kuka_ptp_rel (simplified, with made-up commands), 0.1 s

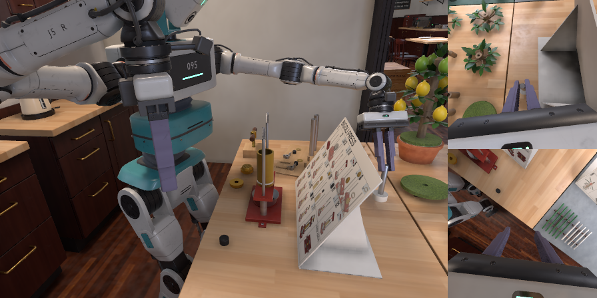R joints 129 71 -108 102 106 -106 -18, 400 -394 350, 0 0 -100, 77 -64 0, 68. L joints 78 25 -75 39 99 -68 -51, 698 195 153, 26 -43 -87, -86 -52 0, 15. Torso joints 363. Base. Camera 720 -680 571, -52 75 -41, 83 55 -6

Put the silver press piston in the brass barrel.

R: PTP_REL {A1 -0.06, A2 0.01, A3 -0.03, A4 0.03, A5 -0.04, A6 0.08, A7 0.00}
L: PTP_REL {A1 2.42, A2 0.35, A3 0.28, A4 0.68, A5 0.00, A6 -2.36, A7 1.34}
L: GRIP(0.3)
